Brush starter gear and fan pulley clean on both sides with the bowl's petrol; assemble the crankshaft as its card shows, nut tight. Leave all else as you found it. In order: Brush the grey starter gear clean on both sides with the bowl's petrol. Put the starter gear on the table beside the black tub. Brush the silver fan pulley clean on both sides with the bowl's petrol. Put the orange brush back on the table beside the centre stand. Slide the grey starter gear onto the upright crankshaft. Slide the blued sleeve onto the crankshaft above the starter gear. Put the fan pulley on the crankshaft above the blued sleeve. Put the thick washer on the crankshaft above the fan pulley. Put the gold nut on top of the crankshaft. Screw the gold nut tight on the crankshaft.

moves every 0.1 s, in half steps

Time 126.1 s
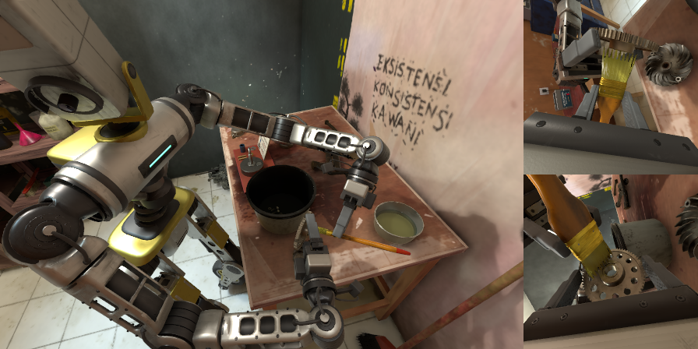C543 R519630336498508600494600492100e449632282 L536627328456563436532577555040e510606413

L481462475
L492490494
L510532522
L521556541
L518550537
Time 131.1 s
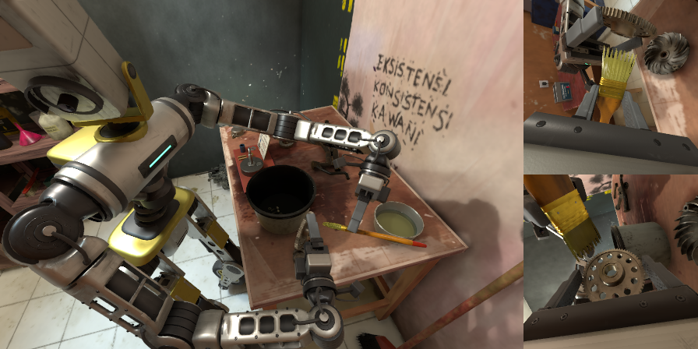C543 R520631336500509600497600491100e448633282 L546624331459563434528577557040e512602411

R527518523486514458500 L541478577500482500500
R538528533474518442500 L536482579498484499500
R548536540465520428500 L532486573500486500500
R556542541456516424500 L525490556500490500500
R558550545450514423500e500508529 L517492539500494500500
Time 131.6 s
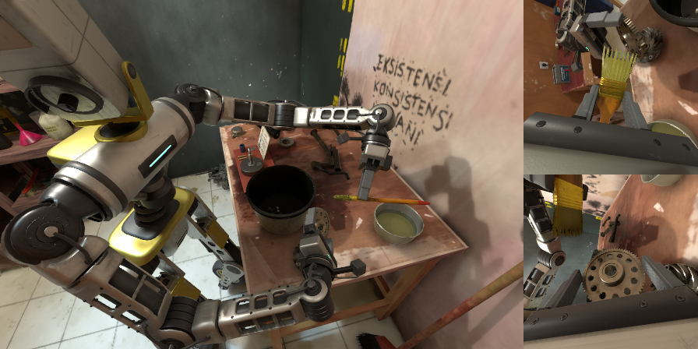C543 R531640345525529592546580462100e447635285 L555620350469563429520578560040e511600424

R560556546444510427500e504506533 L508498521500496500500
R559564548439506432500
R556568541441500442500 L500500500
R547570535447498453500
R535566525460498468500
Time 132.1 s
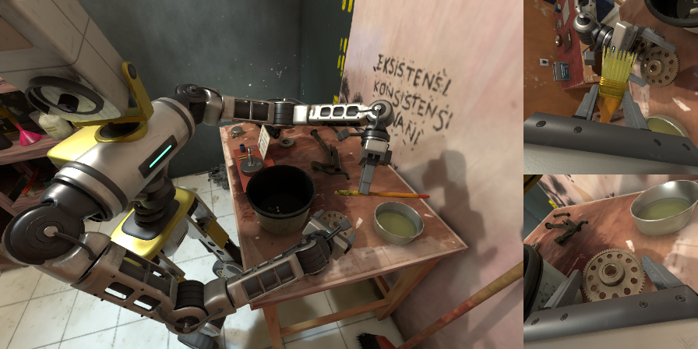C543 R546657357551550570574515435100e450634294 L556619353470563428519578560040e511599426

R521560516474498481500
R510546507
R503532499496500498500
R498518499
R498510499
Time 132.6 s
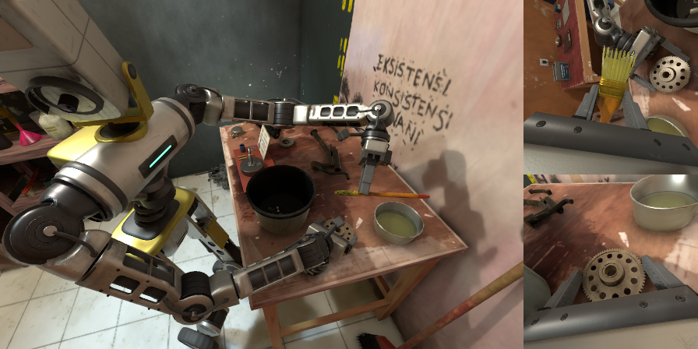C543 R549669359555553564576500435100e452633298 L556619353470563428519578560040e511599426

hold
R500500500500500500510
hold
R500500500
hold
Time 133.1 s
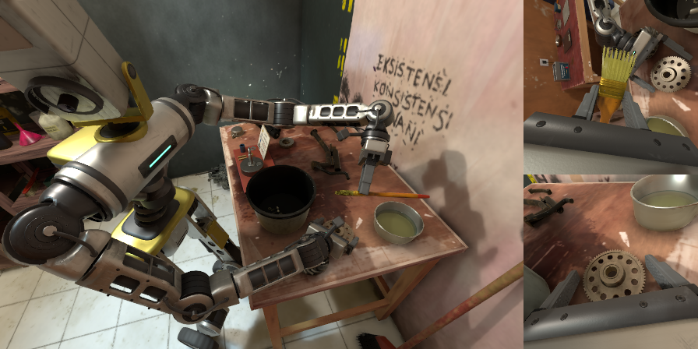C543 R549669359555553564576500435110e452633298 L556619353470563428519578560040e511599426

hold
hold
hold
R496498498
R495492496
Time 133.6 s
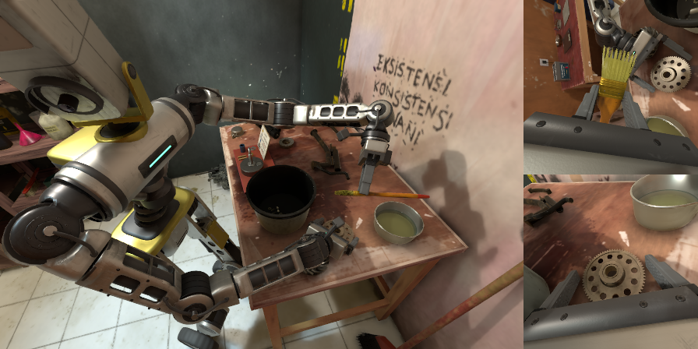C543 R549669359555554564576500435110e452633298 L556619353470563428519578560040e511599426

R493482492
R490474489
R482470481
R475466473500496500500
R461472462498490499500e475510460
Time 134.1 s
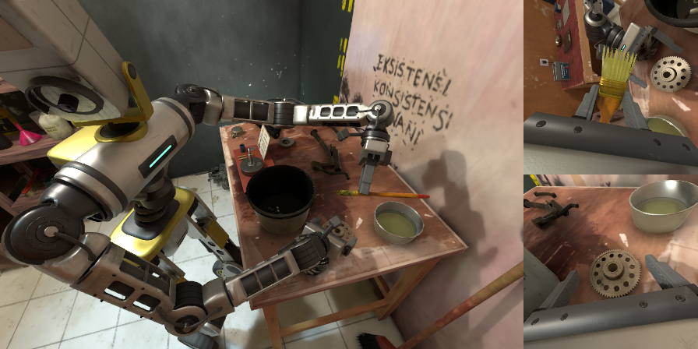C543 R545662354554554564576500435110e448635292 L556619353470563428519578560040e511599426

R448480451497482501500e468510450
R434494438496476503500
R427506430496472503500
R429514436496474503500
R440516445496476503500
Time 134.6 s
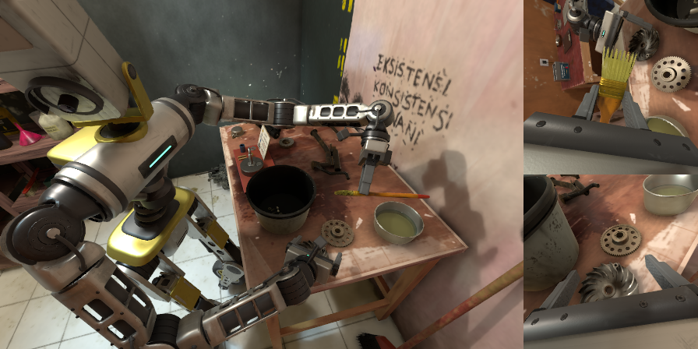C543 R528661338540557572588499452110e438636275 L556619353470563428519578560040e511599426

R458514463497482501500
R475508477499490502500
R487504490499496502500
R497502496
hold
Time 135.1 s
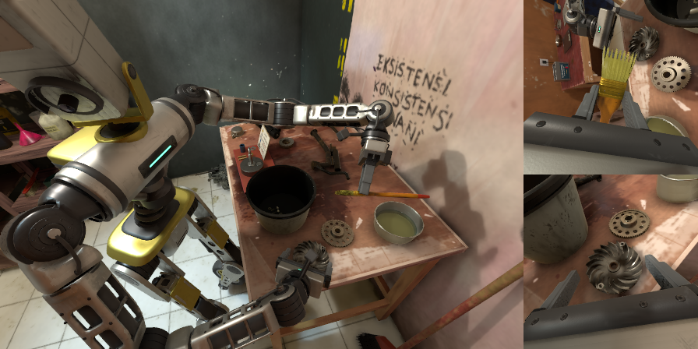C543 R521663332532558575592500460110e435636270 L556619353470563428519578560040e511599426

hold
R504504502
R505512504
R508518511500498500500
R509522518
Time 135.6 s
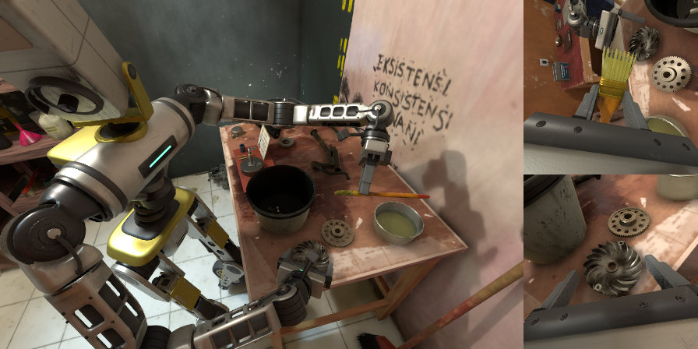C543 R522665334532558575592500461110e436636272 L556619353470563428519578560040e511599426

R512520521
R510518520
R508512517
R504508511
R502504505
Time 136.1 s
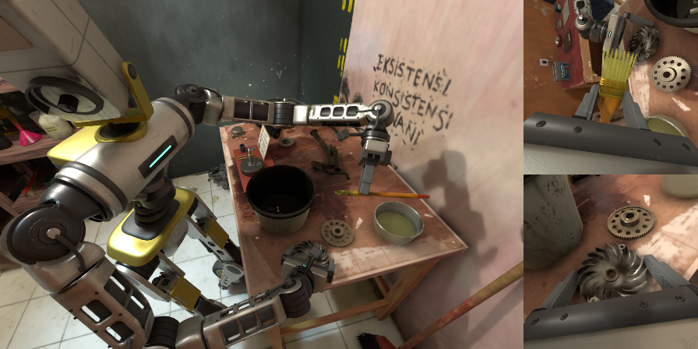C543 R525669338532558575592500461110e438637276 L556619353470563428519578560040e511599426

hold
hold
R498500499500500500460
R498500499500500500460
R500500500500500500460
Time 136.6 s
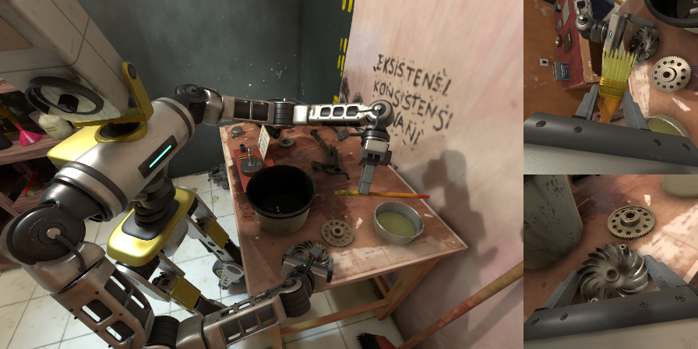C543 R525670338532558575592500461106e438637276 L556619353470563428519578560040e511599426

R500500500499500502490
R500500500500500500490
R500500500500500500490
hold
hold
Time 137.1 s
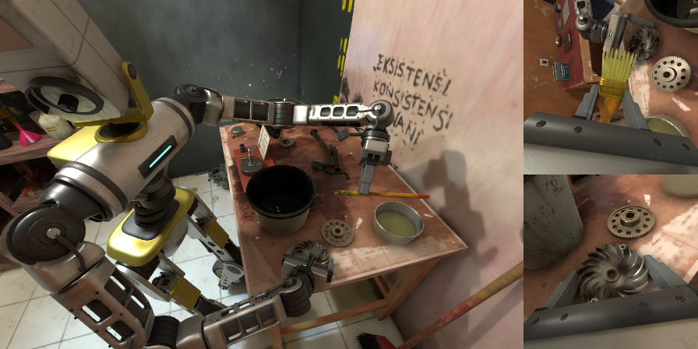C543 R525670338532558575592500461106e439636276 L556619353470563428519578560040e511599426

hold
hold
R500494500 L510502502503498493500
R500484500 L525506503507494486500
R503468499499496493500 L546512506513486473500
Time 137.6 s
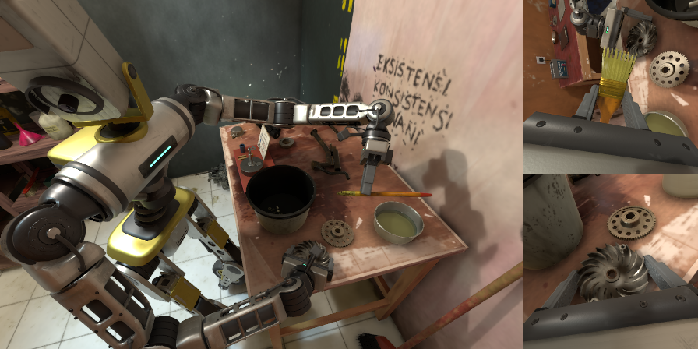C543 R525668338531559575592500461106e439636275 L559620353475566429522575562040e511599426

R504456495497492483500 L566518509520480461500
R510448493491484467500e501494489 L588524510527478451500
R516448490485476451500 L602532508531478444500
R522454486480468435500 L608540506535480439500
R525458485476464425500 L608542504535484439500
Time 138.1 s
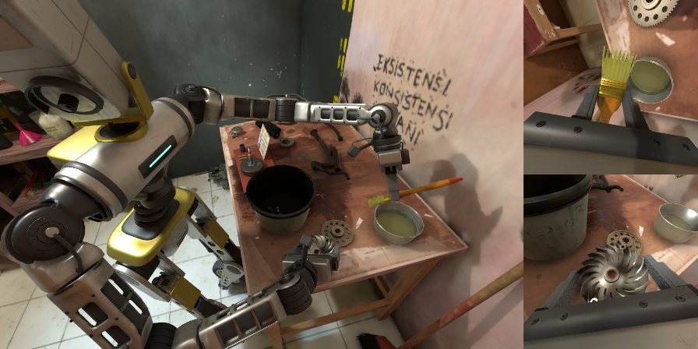C543 R528656336538554575591463480106e439634272 L582628355521583448536543583040e512595424

R526460488472464418500 L606542501534488441500
R527460489468466417500 L598540497533492445500
R527460490464468417500 L577532496527496457500
R526462492461472418500e501496494 L553524496518498471500
R528464493458474419500e504498497 L528514497510498483500
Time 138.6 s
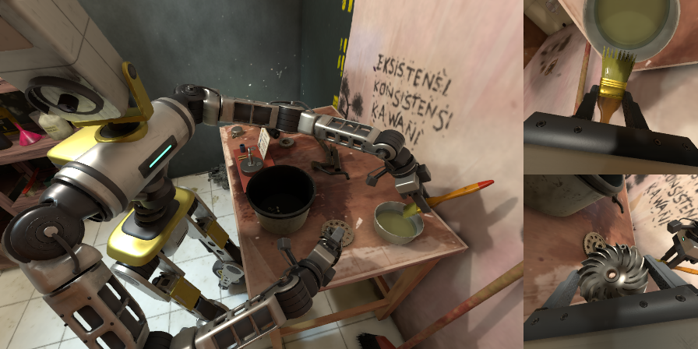C543 R535645333553542574539411524106e439632268 L605637355559576472541503591040e514596413

R529464496457476422500e506496496 L510506498
R526468497458480430500
R523472498463484438500
R516480499474488457500
R509490500483494474500
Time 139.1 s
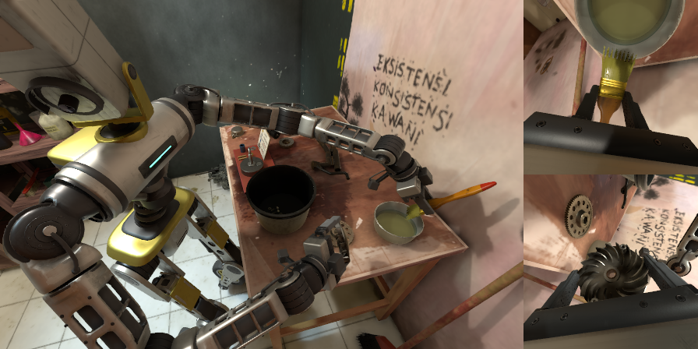C543 R542638332563533571479420556106e441630267 L606638355561574473540500592040e514596412

R504494500493498488500
hold
hold
hold
L497506501
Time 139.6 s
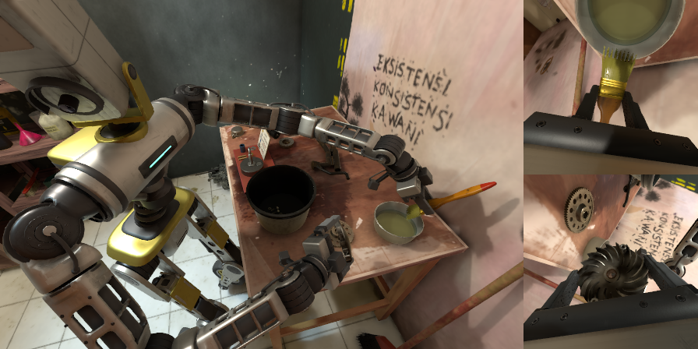C543 R542637332564532570474423559106e441630267 L606638355561574473540500592040e514596412

L494516504
L488530507
L481542507e489528515
L476554509e486534516
L476558509
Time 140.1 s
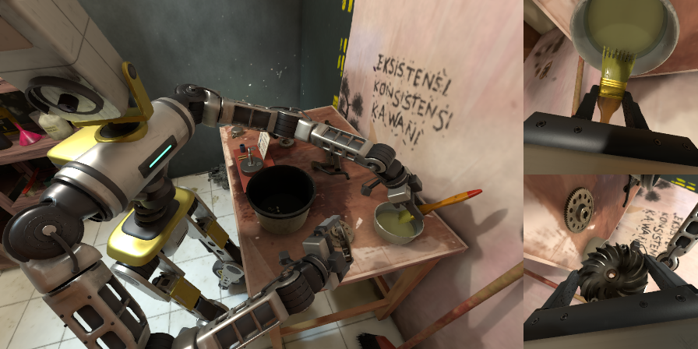C543 R542637332564532570474423559106e441630267 L603647356561574473540500592040e512602415

L481550509
L484540506
L489526504
L495514502
L497504501
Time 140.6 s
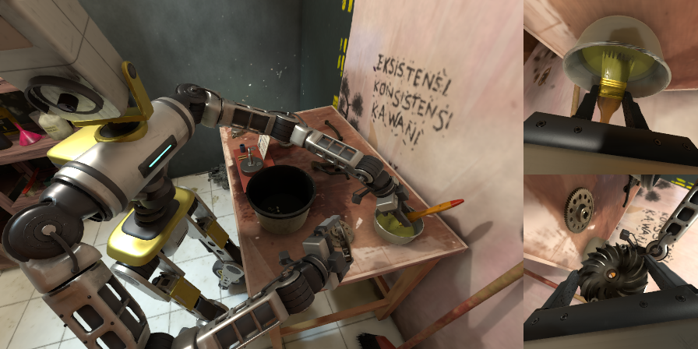C543 R542637332564532570474423559106e441630267 L599656358561574473540500592040e510606417

hold
hold
hold
L503492499
L505484498
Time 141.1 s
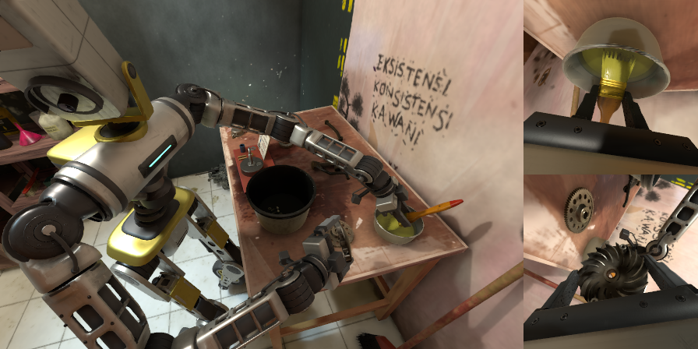C543 R542637332564532570474423559106e441630267 L599656358561574473540500592040e510606417

L509470495
L514458493
L515446487498500504500
L506442483497500507500
L482446472492498518500
